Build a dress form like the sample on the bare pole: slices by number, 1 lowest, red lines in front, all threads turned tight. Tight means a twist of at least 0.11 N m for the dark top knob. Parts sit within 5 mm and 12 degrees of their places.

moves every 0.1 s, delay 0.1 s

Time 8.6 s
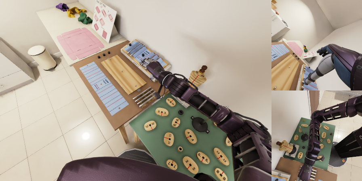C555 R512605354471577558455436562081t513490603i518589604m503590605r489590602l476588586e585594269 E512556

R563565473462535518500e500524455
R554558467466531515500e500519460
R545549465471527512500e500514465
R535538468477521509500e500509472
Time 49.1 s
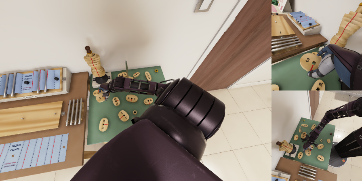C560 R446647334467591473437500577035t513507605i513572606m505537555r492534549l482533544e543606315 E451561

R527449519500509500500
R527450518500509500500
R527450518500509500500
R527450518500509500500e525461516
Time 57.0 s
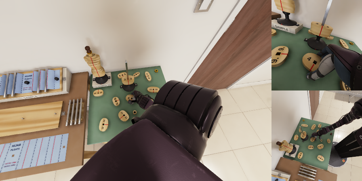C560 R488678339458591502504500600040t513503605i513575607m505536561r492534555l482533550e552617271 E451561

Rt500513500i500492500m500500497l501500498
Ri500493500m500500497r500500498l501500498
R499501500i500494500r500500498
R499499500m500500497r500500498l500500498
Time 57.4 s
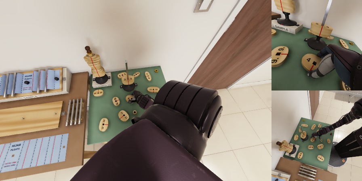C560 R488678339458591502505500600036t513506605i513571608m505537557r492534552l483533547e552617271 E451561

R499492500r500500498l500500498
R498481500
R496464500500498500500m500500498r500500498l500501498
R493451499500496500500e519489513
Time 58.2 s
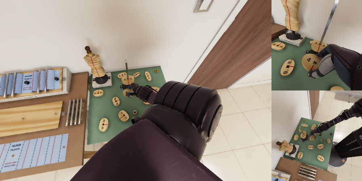C560 R484649339458591498495500600034t513508605i513573607m505537553r492534548l482535543e561610280 E451561

R490442505500488500500t501511499i500490499r500501499
R491443507500486500500i500487499
R492444511500485500500
R494445515500486500500t501512498i501487499r499501499
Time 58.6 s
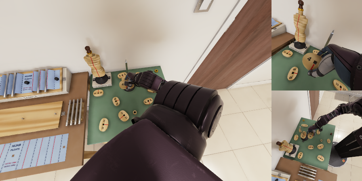C560 R481630340459591492481500598034t513509605i513573606m505538553r492535547l482535543e565604292 E451561

R496445519500488500500
R499446523500491500500t501514498e509452546
R501452529500495500500e508450541
R502461535500499500500e503459532
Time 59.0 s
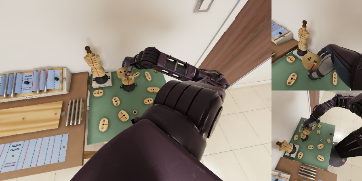C560 R481610348461591486466500594034t513509604i513573606m505538553r491536547l482535543e568590310 E451561

R501479540500503501500e496476521
R500496539500505500500
R499509532500506500500
R499511521
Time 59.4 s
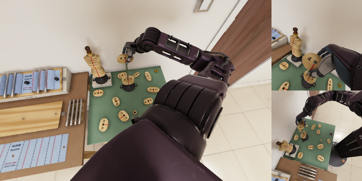C560 R481604364460591487471500596034t513509604i513573606m505538553r491536547l482535543e567578321 E451561

R499508510
R499503503500501500500
hold
hold
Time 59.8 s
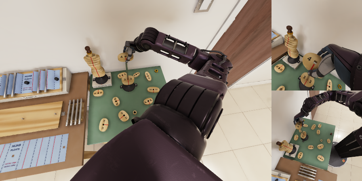C560 R481606367459591488473501596034t513509604i513573606m505538553r491536547l482535543e567578322 E451561

R499500499
R498502498498502498500
R498503498495503497500
R499504499495502497500
R499506499
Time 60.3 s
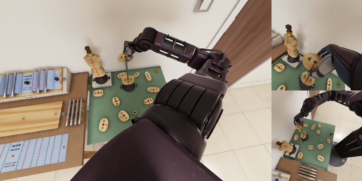C560 R481607366461591485475505597034t513509604i513573606m505538553r491536547l482535543e566576323 E451561

R499509499
R499511499
R500513499
R499514499
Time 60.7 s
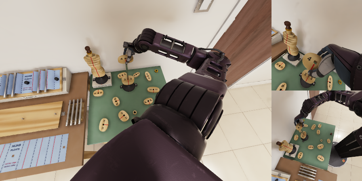C560 R481610366462591484475506597034t513509604i513573606m505538553r491536547l482535543e565578323 E451561

R499520499
R499526500
R500540499
R499550499
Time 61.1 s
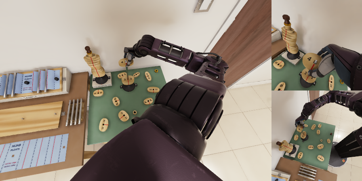C560 R481619367462591484475506597033t513509604i513573606m505538553r491536547l482535543e565583320 E451561

R499556499
R499557499
R499556499
R499552499e488523488
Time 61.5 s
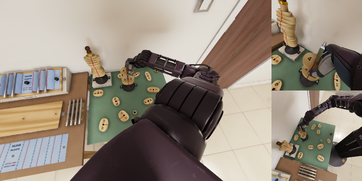C560 R481640366462591484475507597033t513509604i513573606m505538553r491536547l482535543e561594315 E451561

R500541499e490516492
R500527499e493511495
R499514499e496506497
R499505499
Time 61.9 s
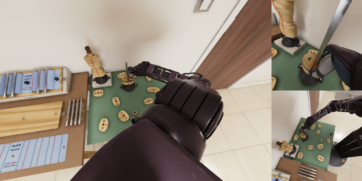C560 R481654366462591484475506597033t513509604i513573606m505538553r491536547l482535543e558598312 E451561

hold
hold
Rt501509499i500490500
R500499499t500502500i500497500
Rt500499500i500501500
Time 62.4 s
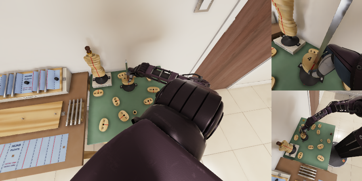C560 R481655366462591484475506597034t513509604i513574606m505538553r491536547l482535543e557599312 E451561

Rt500497500i500503500
R499499499t500493500i500505500
R500498500t500486500i500511499m500499504r500498502l500499503
R502494501t500489500i500507500m500500505r500498505
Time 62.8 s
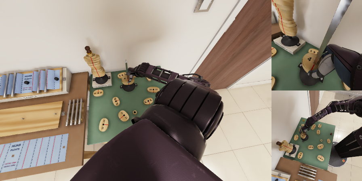C560 R481655366462591484475506597038t513506604i513577606m505538553r491536547l482535543e558599312 E451561

R508490504t500494500i500502500m500500505r500499504l500499505
R520484512498500499500m500500505
R532481521496499498500i500498500m500500504r500500502l501499503
R540481528495497498500m500500504l501499502
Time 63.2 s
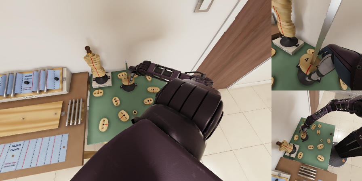C560 R486650369462591483475508597052t513496605i513583606m505537560r491534551l481533548e562591316 E451561

R542484530496494498500m500500502r500500502
R538488525498491500500r500500502
R532493517502489501500l500500501
R523501503505488504500r500500502
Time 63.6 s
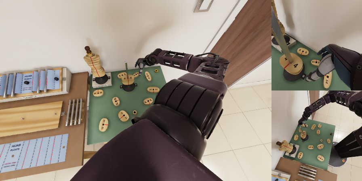C560 R500645378465591476468513594051t513496605i513582605m505537562r491534553l482532549e566578322 E451561

R517508489508486505500
R511516474507485505500
R507520466506484504500
R502519468503487502500
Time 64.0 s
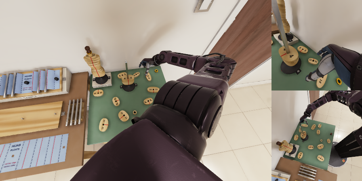C560 R508648376464591478452503588051t513496605i513582605m505537562r491534555l482533550e570578318 E451561

R500513477501491501500
R498506488500495500500
hold
hold
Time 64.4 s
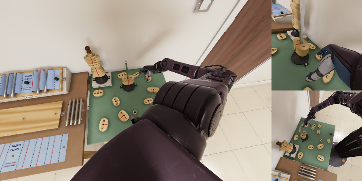C560 R508653367466591475441500581051t513496605i513582605m505537562r491534555l482533550e571585311 E451561

hold
R499500499
R499505499e499505500
R499513499e499513500
R499522500e498522500
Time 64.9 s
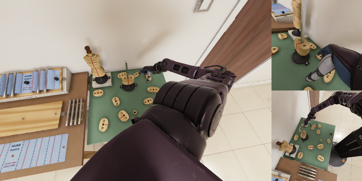C560 R508654367466591475441500581051t513496605i513582605m505537562r491534555l482533550e571585311 E451561

R499526500e498527499
R499525500e499526499
R499520499e501522500
Re502513501
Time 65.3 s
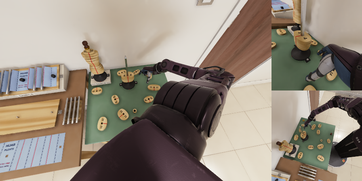C560 R508655367466591475441500581051t513496605i513582605m505537562r491534555l482533550e571585311 E451561

hold
R500499500
hold
hold
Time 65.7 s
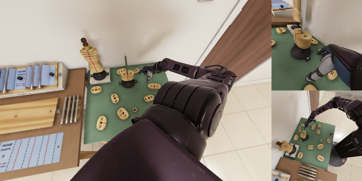C560 R508653367466591475441500581051t513496605i513582605m505537562r491534555l482533550e572584311 E451561

hold
R496499506t500501500
R493497514499501501500
R485494528498502502500
R478494538496502503500
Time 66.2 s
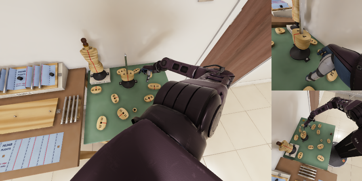C560 R507653369465590475441500581050t513497605i513582605m505537562r491534555l482533550e570585312 E451561

R469496543496502502500
R463501542496502500500
R457505537497502497500
R452508531499502495500
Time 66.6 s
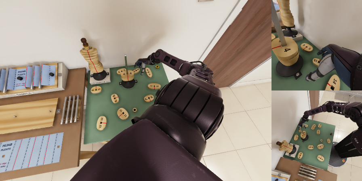C560 R496653386463588470443504582050t513497605i513582605m505537562r491534555l482533550e549592325 E451561

R449511521502501493500
R449513512505501491500
R453513502509502490500
R461511494512503491500
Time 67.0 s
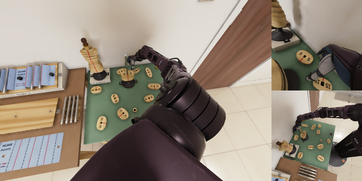C560 R478658394471592472445508583050t513497605i513582605m505537562r491534555l482533550e531594331 E451561

R473507490512503494500
R484504490509502496500
R493501494
hold
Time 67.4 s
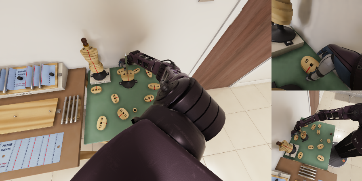C560 R468661392478596486448501585050t513497605i513582605m505537562r491534555l482533550e530597329 E451561

hold
R500499499
hold
hold
R501498499
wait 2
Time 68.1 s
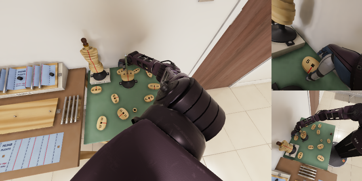C560 R468660391478597486448501586050t513497605i513582605m505537562r491534555l482533550e531597329 E451561

hold
R501507498501501500500t500505500i500495500
R501513498501502500500
R501515498
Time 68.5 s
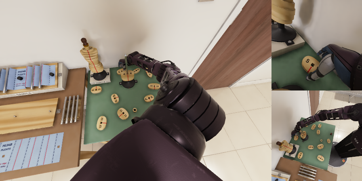C560 R469663391478597487449500586044t513500605i513578605m505537562r491534555l482533550e530598328 E451561

R500510499500502500500t499500500
R500505499500501500500t500505500i500494500m500500499r500500499l501500499
Rt500502500i500498500m500499500r501500500l501500500
Rt500505500i500495500
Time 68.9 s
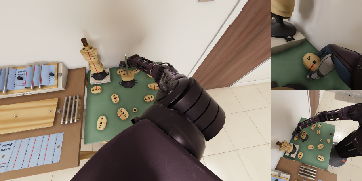C560 R469666391478597487450500587040t512503605i513575605m505537562r491534555l482533550e529599328 E451561

Rt500500499i500501500m500500501r500500501
Rt500499500
Rt500509500i500489500
Rt500502500i500498500
Rt500507500i500495500m500500499r500500499l500500499
Rt501511499i501491499m500500497r500500497l500500498
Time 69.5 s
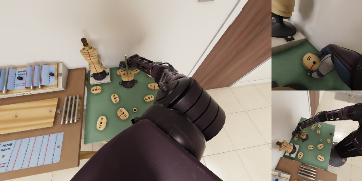C560 R469666391478597487450500587033t512507605i513570606m505537563r492534556l482533550e528599328 E451561

Rt501515499i501486499
Rt501513499m500500497l501500498
R500495499t501516498i501483498m500500497r500500498l501500498
R500487500r500500498
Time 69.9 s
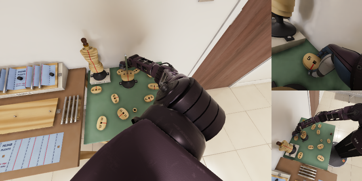C560 R469666391478597487450500587030t513510605i513569606m505537559r492534553l483533548e529599328 E451561

R500473502m500500497r500500498l500500498
R499457503r500500498l500500498
R498445503e521478512
R497439502m500500498r500500498l500501498e520475513
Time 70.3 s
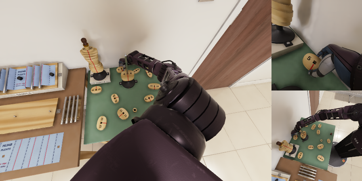C560 R469657392478597487450500587030t513510605i512569606m505537556r492533551l482533546e533596329 E451561

R496438500e517474513
R495438497500499500500
R493440491m500501498r500501499l500501499
R490442484
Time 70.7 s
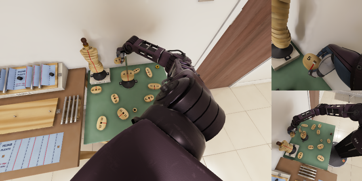C560 R467631392478597488450500587030t513510605i512569606m505537555r492533549l482534544e541584335 E451561

R487448474
R484457464
R481473456t500516498r500501499l500501499
R479492451
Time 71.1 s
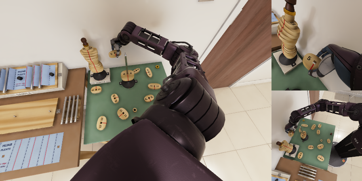C560 R462613382478597488450500587030t513510605i512569606m505538553r492534548l482534543e543579336 E451561

R479513451
R481530457
R483543463t501516498r499501499
R485551469
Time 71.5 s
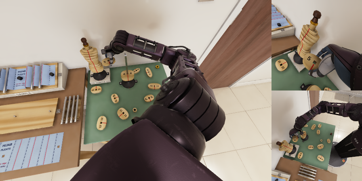C560 R455616367478597488450500587030t512510605i512569606m505538553r492535547l482535543e542584334 E451561

R487555475
R489557479500501500500
R490558482
R491559484
